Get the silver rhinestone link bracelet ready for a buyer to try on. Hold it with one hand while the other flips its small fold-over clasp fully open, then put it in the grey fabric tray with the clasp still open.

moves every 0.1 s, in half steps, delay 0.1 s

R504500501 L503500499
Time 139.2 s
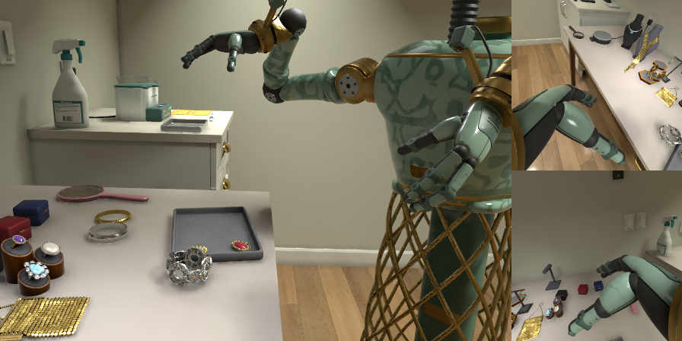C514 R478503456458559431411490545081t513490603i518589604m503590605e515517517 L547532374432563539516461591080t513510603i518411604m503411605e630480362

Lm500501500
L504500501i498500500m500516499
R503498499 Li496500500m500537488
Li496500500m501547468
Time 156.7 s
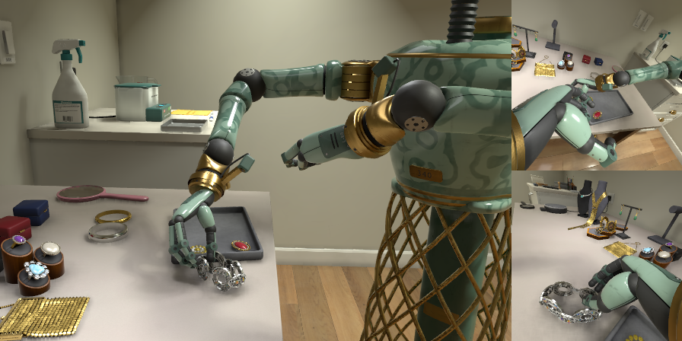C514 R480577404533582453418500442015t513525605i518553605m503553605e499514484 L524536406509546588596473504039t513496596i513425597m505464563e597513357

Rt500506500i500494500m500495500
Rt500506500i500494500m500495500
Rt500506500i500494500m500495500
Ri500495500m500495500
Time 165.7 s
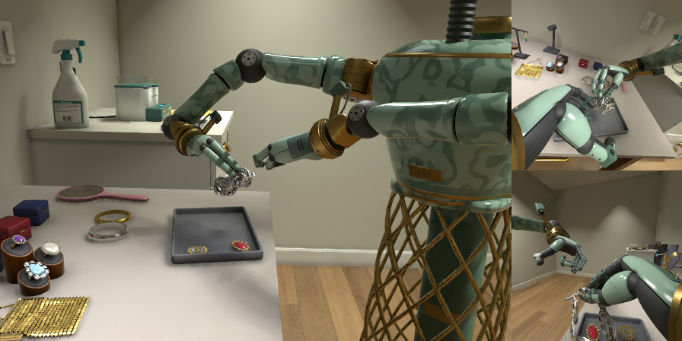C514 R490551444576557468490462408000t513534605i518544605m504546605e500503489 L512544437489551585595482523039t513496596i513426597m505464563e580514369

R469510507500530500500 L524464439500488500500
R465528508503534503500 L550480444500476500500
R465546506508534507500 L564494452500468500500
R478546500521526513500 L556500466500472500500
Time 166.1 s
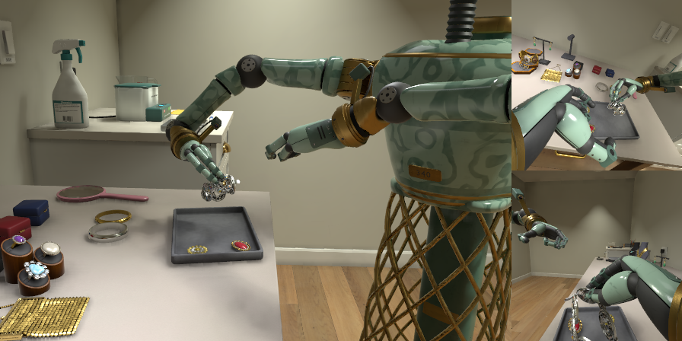C514 R482556445566558452470462412000t513534605i518544605m504546605e500506492 L518538424478551583592482536039t513496596i513426597m505464563e589507361

R493538495533514515500i499493498e499476491 L540502479500480500500
R500534494535506514500e497470480 L523502490500490500500
R503534493534502511500
R504536495529502507500
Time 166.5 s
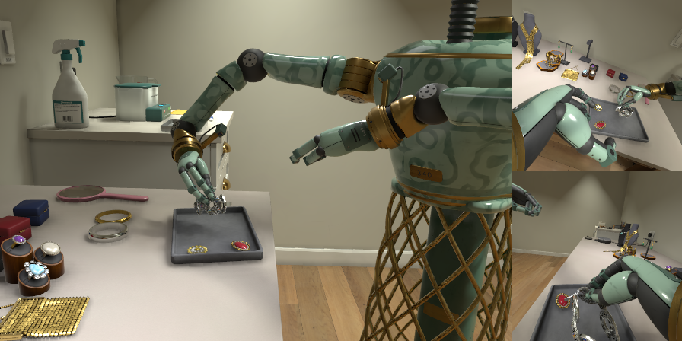C514 R479566445555574461464479409000t513534605i518545606m504546605e500503491 L524538420467551580586482547039t513496596i513426597m505464563e598512357

R504538495524500505500i499491496
R505534498516500502500
R504526500508500501500
R504516500
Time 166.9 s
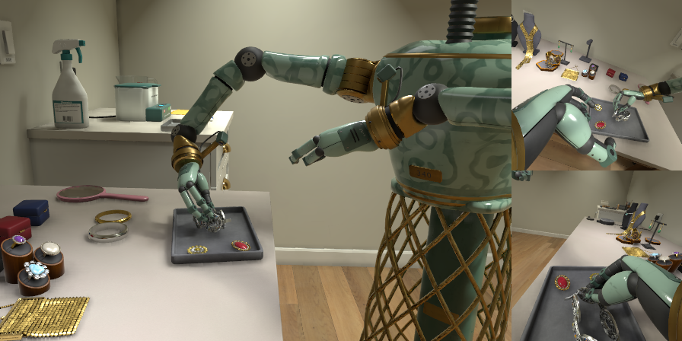C514 R479574444553580473464493407000t513534605i518545606m504546605e499503487 L524538420468551580586482547039t513496596i513426597m505464563e598511357

R504510500
hold
hold
hold
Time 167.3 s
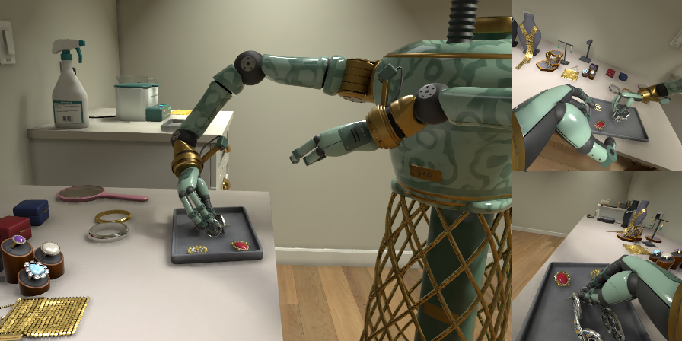C514 R479576444553580474464493407000t514534605i518545606m504545605e499505486 L524538420468551580586482547039t513496596i513426597m505464563e598511357

hold
hold
L502502501
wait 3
Rt500508498i500496499m500497499
Rt500499500i500499500m500499500
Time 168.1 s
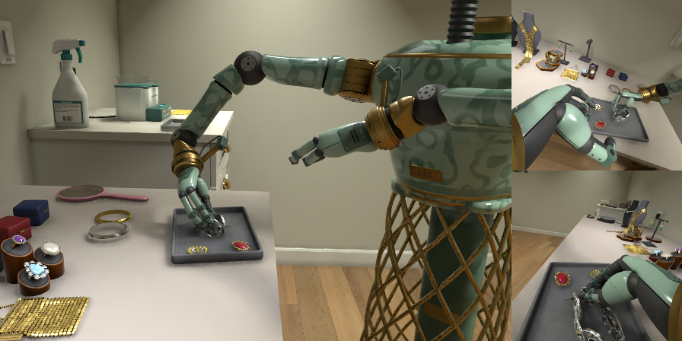C514 R479576444553580474464493407000t514534605i518545606m504545605e499505486 L524538420468551580586482547039t513496596i513426597m505464563e598512357

Rt500498500i500501500m500502500
R504500500t500497500i500502500m500503500
Rt500497500i500504500m500504500
Rt500494499i500507499m500506500
